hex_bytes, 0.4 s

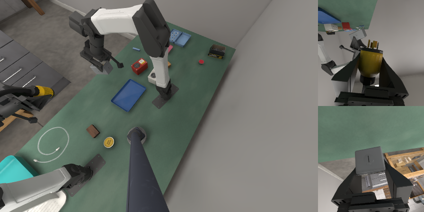R -315 489 432, -48 88 2, -30 -15 -94, 60. L -534 436 234, 43 23 87, -83 -28 48, 54. Camera 619, 0 93 36, 100 0 0

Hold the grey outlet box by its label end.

719B7BA3A5617772D355E80080080080080080069D
